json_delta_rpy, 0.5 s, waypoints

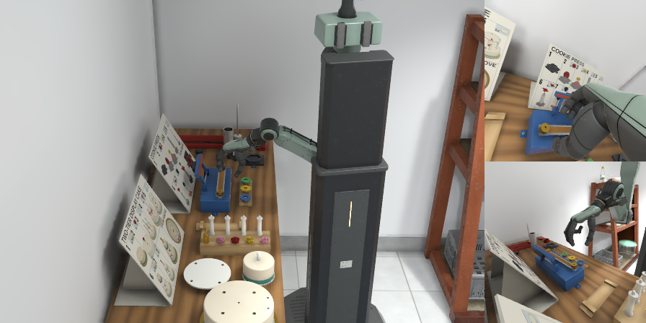R 144 423 184, 3 17 -99, 62 77 15, 49, tips 19 22 148, 31 91 150, 8 90 150, -13 48 80. Base. Camera -1984 664 1388, 87 -12 -48, -14 -99 0

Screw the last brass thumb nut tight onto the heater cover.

{"done": true}
